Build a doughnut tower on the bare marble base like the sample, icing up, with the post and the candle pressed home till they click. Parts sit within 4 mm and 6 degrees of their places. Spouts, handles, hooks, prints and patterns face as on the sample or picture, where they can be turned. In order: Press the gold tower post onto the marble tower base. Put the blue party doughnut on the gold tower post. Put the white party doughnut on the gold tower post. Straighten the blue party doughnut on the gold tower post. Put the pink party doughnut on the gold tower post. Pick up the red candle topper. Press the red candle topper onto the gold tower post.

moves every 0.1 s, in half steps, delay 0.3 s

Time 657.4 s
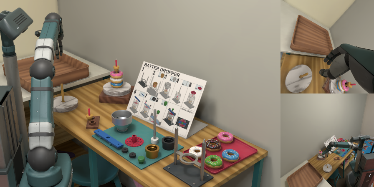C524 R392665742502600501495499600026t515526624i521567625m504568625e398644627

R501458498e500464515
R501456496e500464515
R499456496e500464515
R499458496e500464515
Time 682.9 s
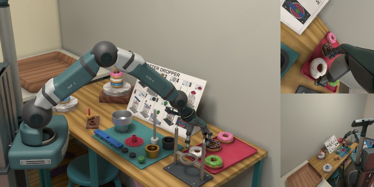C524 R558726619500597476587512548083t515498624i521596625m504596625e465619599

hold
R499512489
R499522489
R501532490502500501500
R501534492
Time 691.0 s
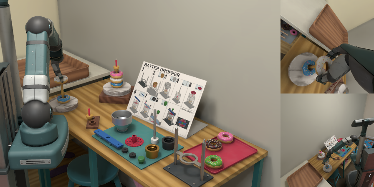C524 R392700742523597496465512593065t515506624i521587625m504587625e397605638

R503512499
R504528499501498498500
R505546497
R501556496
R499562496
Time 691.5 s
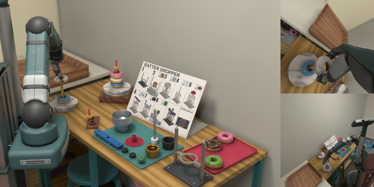C524 R392702743523597496465512593065t515506624i521587625m504587625e397606639

R499562497
R501554498
R501540498
R499528497502500501500
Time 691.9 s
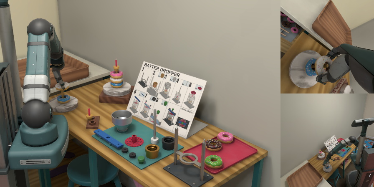C524 R392713742524597496464513593065t515506624i521587625m504587625e397610644

R499522496
hold
R501504498
hold
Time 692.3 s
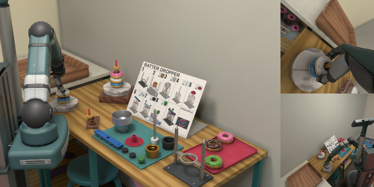C524 R392721743524597496464512593065t515506624i521587625m504587625e397612646

hold
Rt500501500
Rt501500500m500500501
Rt500498500i500502500m500502500
Rt500495500i500505500m500504500
Rt500491500i500509500m500509500
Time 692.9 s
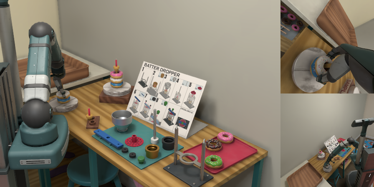C524 R392722743524597496464512593065t515506624i521587625m504587625e397613647

Rm500507500
hold
Rt500499500
hold
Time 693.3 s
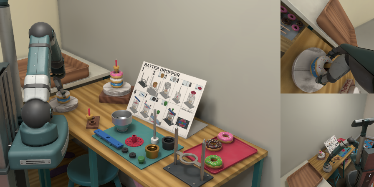C524 R392722743524597497464512593075t515502624i522592625m504591625e397613647

hold
R501500498499504502500t500499500i500502500m500502500
R501500498500510506500
R503500499499518510500
R503500497500526515500
R503500497501530517500
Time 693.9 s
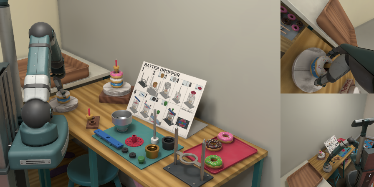C524 R392722743523597496466512593085t515497624i522597625m504597625e397613647

R505500497500532519500
R504500499502532520500
R504500499502532520500
R505500497504532520500
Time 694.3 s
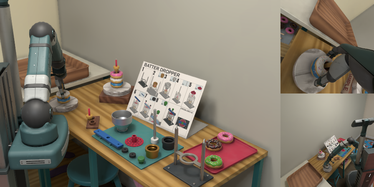C524 R392722742513599493480510598086t515496624i522598625m504597625e397613647

R506502496507532519500
R506502496508532520500
R504502495508530520500
R504502495508530520500
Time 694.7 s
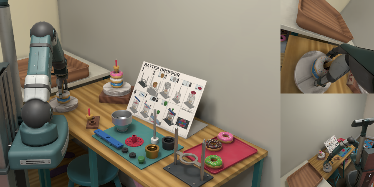C524 R393722743497600493502507600086t515496624i522598625m504597625e398612647

R504504495510528520500
R506504496511526518500
R504506495510522516500
R504510495512520516500
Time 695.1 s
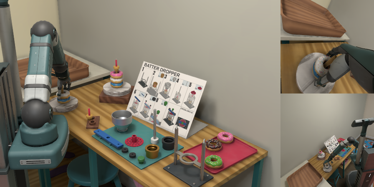C524 R393723742480598503526502597086t515496624i522598625m504597625e399611645

R504518495513520517500
R504526495512516514500
R501530496508510509500
R501522496
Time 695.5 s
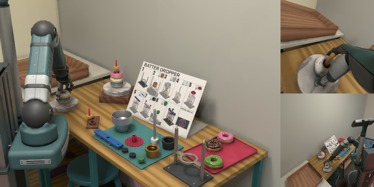C524 R393724742471595513539499592086t515496624i522598625m504597625e400611645

R501508498502502501500
hold
Rt500506500i499494500m500495500
hold
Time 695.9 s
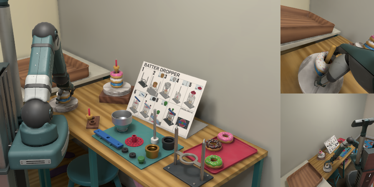C524 R393729742466592521547497588086t515496624i522598625m504597625e400614648

Rt500505500i500495500m500495500
Rt500505500i500495500m500495500
Rt500502500i500499500m500499500
Rt500506500i500496500m500498500
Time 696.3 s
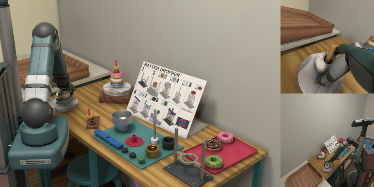C524 R393729742465591522547497588076t515501624i521593625m504593625e400614648

Rt500502500i500498500m500497500
Rt500504500i500497500m500498500
Rt499500500i500499500m500498500
Rm500498500
R501500496500500500500
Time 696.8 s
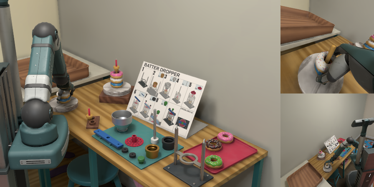C524 R393729742466591522547497588067t515506624i521588625m504589625e400614648

hold
Rm500498500
Rt500501500
R499500497
R496500499
R496500499
R497500497m499498500
R499500497
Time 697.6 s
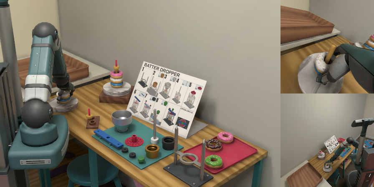C524 R393729742465591522547497588067t515505624i521588625m504588625e400613648

hold
hold
Rt500494500i500507500m500506500
Rt500491500i500508500m501509500
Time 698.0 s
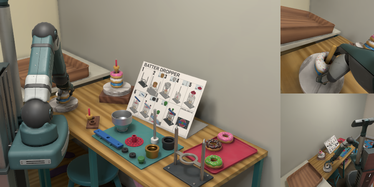C524 R393729742465591522547497588067t515505624i521588625m503587625e400614648

Rm501509500
Rt500496500m501504500
Rm500501500
Rt500501500
hold
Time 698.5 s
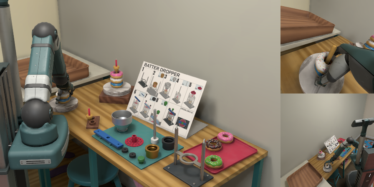C524 R393729742465591522547497588083t515497624i521595625m504596625e400614648

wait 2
R501484498
R501462498
R501432498503500499500
R501412496
R501396496
R509394492
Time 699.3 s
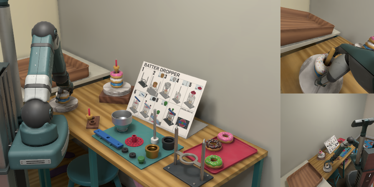C524 R393725742465591522547497588083t515498624i521596625m504596625e400612646

R537410476501506498500
R570436459503512499500
R590460447505516497500
R600476444506516496500
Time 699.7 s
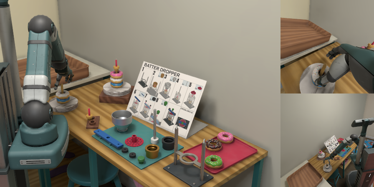C524 R394703741466591523547496588083t515498624i521596625m504596625e401600631

R602488442506518496500
R605494441506520496500
R607496442506520496500
R609498440504520495500
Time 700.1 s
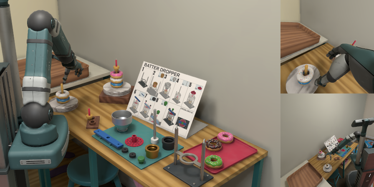C524 R410695733470591529555492583083t515498624i521596625m504596625e404595622

R609500440504522495500
R609500440504522495500
R610502439504522495500
R610502439504524495500
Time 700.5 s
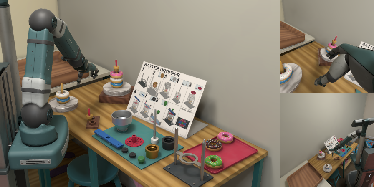C524 R433694720478591536568487573083t515498624i521596625m504596625e409592613

R610502439504524495500
R612502437504524493500
R612502437504524493500
R612502437502524494500
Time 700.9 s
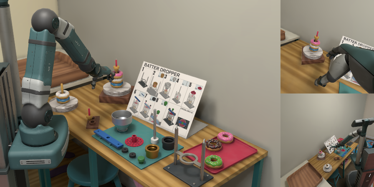C524 R454694709487590542578483560083t515498624i521596625m504596625e412591609

R612502437501524496500
R612502437501524496500
R612502437501522496500
R614500438501522496500
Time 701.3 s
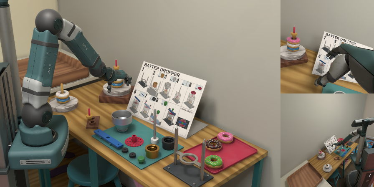C524 R475694697498589545586479546083t515498624i521596625m504596625e417592607

R614500438501522496500
R614500438501522496500
R614502438501520498500
R614502438500520500500
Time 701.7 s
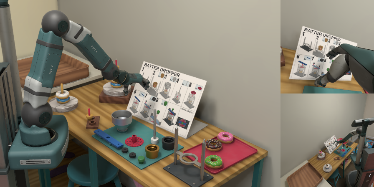C524 R494694688506589546591477533083t515498624i521596625m504596625e421593607

R614502438500520500500
R614502438499520502500
R616500440499518502500
R615500442499518504500
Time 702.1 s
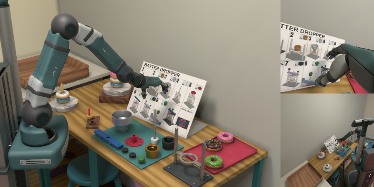C524 R516694678514588545595476519083t515498624i521596625m504596625e430596607

R615500442501518504500
R615502442500518506500
R614502444501516509500
R616504447501516511500
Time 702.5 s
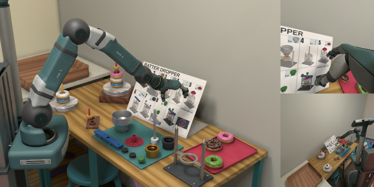C524 R541694667517589542598479505083t515498624i521596625m504596625e443602607

R616512447501516511500
R611522447501516509500
R606538450503514509500
R599554452503514509500
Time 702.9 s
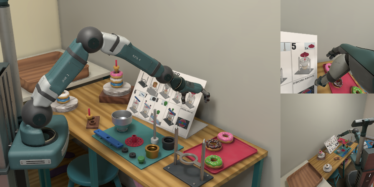C524 R564694658516591539599486492083t515498624i521596625m504596625e456612607

R585574458502512507500
R570588466503508505500
R549596472501506503500
R529592480502504501500
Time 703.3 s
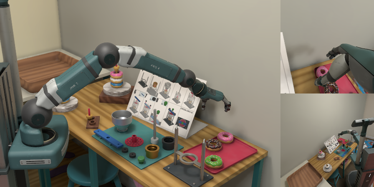C524 R582701650514591539598493483083t515498624i521596625m504596625e468625606

R513572485
R506548489
R501524490
hold
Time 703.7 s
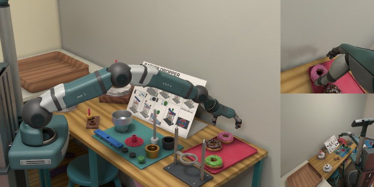C524 R593720646512591539597496478083t515498624i521596625m504596625e477644606

hold
R501500492
R502502492
R504510495501500503500
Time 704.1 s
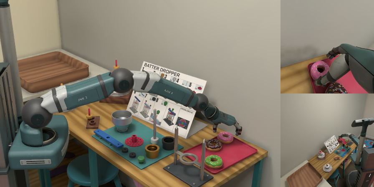C524 R594726646513591539597495478083t515498624i521596625m504596625e479648607

R504518499
R505528504
R505530504500498500500
R504530499
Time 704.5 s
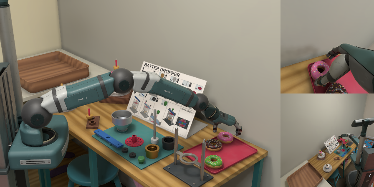C524 R594727646512591539597496477083t515498624i521596625m504596625e479651607

R502524494
R501512492502500501500
hold
hold
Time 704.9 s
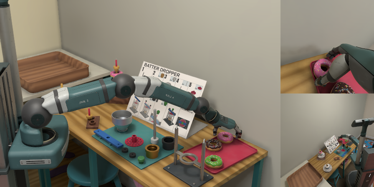C524 R595733648512591539598497478083t515498624i521596625m504596625e480655608

hold
R501500490
R502500488
R502502486
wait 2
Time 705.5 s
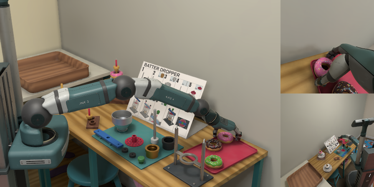C524 R595734648512591539597497478083t515498624i521596625m504596625e480656608

hold
Rt500505500i500494500m500495500
hold
Rt500505500i500495500m500495500
R501500490t500505500i500495500m500495500
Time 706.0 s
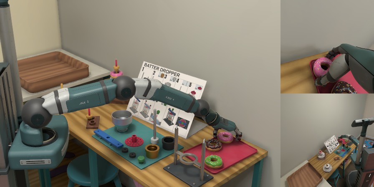C524 R595734648512591539597497478081t515498624i521594625m504595625e480657608

Rt500502500i500499500m500499500
Rt500505500i500497500m500499500
Rt500506500i500496500m500499500
Rm500498500
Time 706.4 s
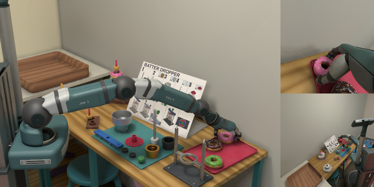C524 R595734648512591539597497478070t515504624i521588625m504589625e481657608

Rt500505500i500495500m500497500
Rt501505500i500494500
Rt501506500
hold
Rt500504500i500496500
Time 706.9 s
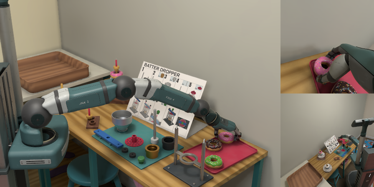C524 R595734648512591539597497478066t515506624i521587625m504588625e481657608

R501490492t500503500i500497500
R501474492t500502500
R499450491i500498500
R499424491500498500500t500501500m500501500
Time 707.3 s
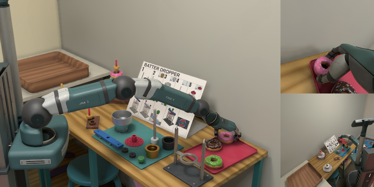C524 R595734648512591539597497478065t515507624i521586625m504587625e480656608

R492404493
R482392496501496498500
R468392502501494496500
R451398509499492496500i500499500
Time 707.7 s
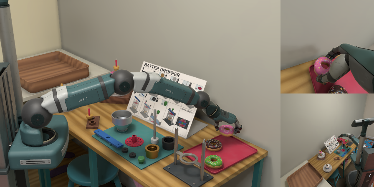C524 R594720648512591539598497478065t515506624i521586625m504588625e478647607

R432412514500490494500
R419426518500488494500t501501500
R407446523499486491500
R399464527499484491500
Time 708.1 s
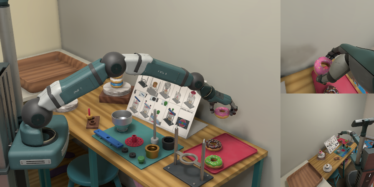C524 R585699651514591539598493483066t515506624i521586625m504588625e468626607

R392478529499484489500
R390488530499482489500t500501500
R392496530501482492500
R393502533500482494500
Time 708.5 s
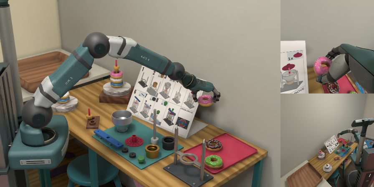C524 R564690658517590540599485493066t516506624i521586625m504588625e453609606

R392502535502482494500
R392502537502482494500
R394502537501480496500
R395502540501480498500
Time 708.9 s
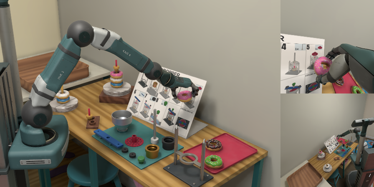C524 R541689666518589541598478504066t516506624i521586625m504588625e439600606

R398500543500480500500
R398500543500480500500
R397500545501478503500
R397502545501478503500
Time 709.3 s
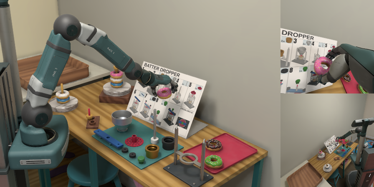C524 R519689675515589544595476517066t516506624i521586625m504588625e429595605

R399502546501478503500
R399500547499478504500
R398500549499476504500
R398500549499476504500
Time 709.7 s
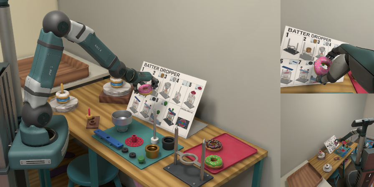C524 R500690684509589545592476529066t516506624i521586625m504588625e422592604

R399500552498476506500
R399498552498476506500
R399500554498476506500
R399500554498476506500
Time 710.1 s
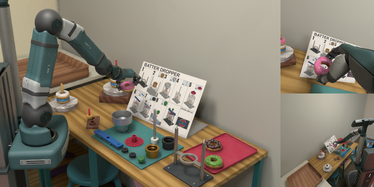C524 R479690695500589545587478544066t516506624i521586625m504588625e415591604

R398500556498476508500
R398500556496476507500
R398498556496476507500
R398500556496478505500
